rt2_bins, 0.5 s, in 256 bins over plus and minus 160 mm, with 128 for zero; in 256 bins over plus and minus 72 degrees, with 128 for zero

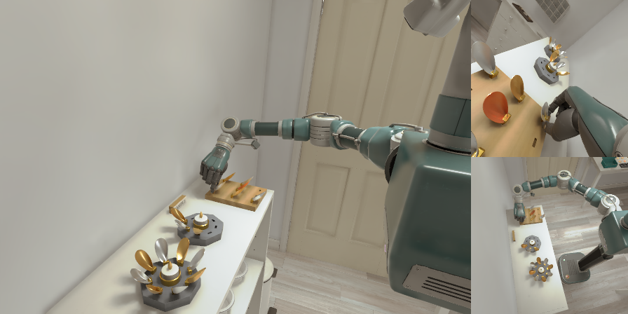R 597 -272 36, 13 14 -98, -11 99 13, 2, tips 14 34 124, 17 57 125, 7 44 71, -10 40 64, -21 40 57. Camera 192 500 490, 37 -86 -36, -91 -41 6

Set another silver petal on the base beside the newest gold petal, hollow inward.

0 119 143 188 128 129 123 255 128 128 128 128 128 128 128 128 124 128 129 125 128 128 126
